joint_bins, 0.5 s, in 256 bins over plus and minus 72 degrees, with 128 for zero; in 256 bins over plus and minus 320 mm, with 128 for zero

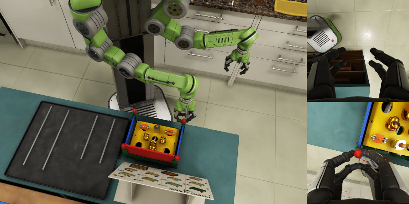R joints -42 5 63 42 125 133 -83, 469 124 141, 12 -2 -99, -27 -96 -1, 12, tips 18 -13 145, 18 15 146, -18 5 142, -18 -4 142. L joints 60 -35 85 61 122 146 -62, 261 505 131, 0 0 -100, 56 83 0, 59, tips 19 37 147, 18 -38 147, -18 -37 147, -18 38 147. Torso joints 715. Base. Camera 1027 -208 1363, -49 15 -86, 30 95 0

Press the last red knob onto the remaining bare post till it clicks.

128 128 125 129 131 125 130 0 128 128 127 128 128 128 128 128 128 128 128 128 128 129 128 128 128 128 128 121 128 128 128 128 128 128 128 128 128 128 128 128 128 128 128 128
